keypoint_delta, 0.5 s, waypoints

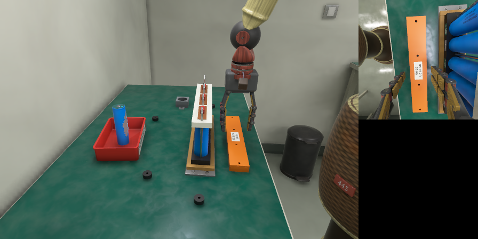R 183 374 701, 1 100 0, -99 1 13, 70. Base. Camera 444, -1 45 89, 100 1 0

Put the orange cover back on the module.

R500544500500500500500499500 B500500500
